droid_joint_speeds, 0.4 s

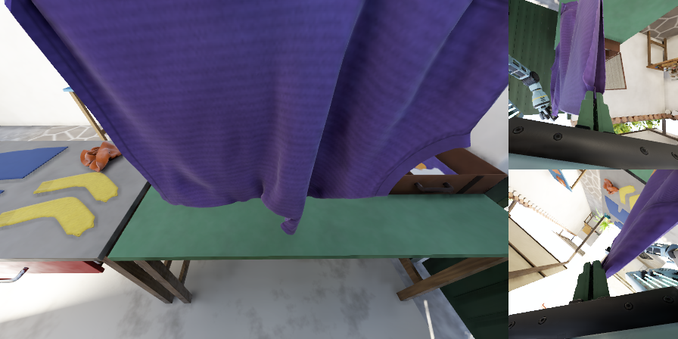R joints 134 53 -43 73 131 -85 -71, 434 -286 1533, 32 92 -21, -62 4 -79, 3. L joints 120 59 -37 92 123 -89 -22, 432 277 1418, 36 -81 -46, 93 32 17, 3. Torso joints 454. Base. Head 0 41. Camera 169 0 1377, 75 0 -66, 0 -100 0

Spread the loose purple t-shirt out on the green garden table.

[0.00, 0.14, -0.04, 0.33, 0.31, 0.12, 0.63, 0.98, -0.02, 0.11, 0.14, 0.04, 0.31, -0.17, 0.00, 0.96, -0.003, 0.000, 0.000, 0.000, 0.00, 0.00]
